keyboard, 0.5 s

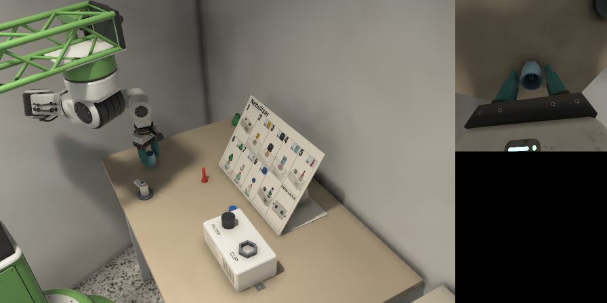R -346 958 1287, 0 100 1, -55 0 -84, 54. Base. Camera 1758, -3 59 81, 100 5 0

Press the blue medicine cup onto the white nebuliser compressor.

> f1 x40
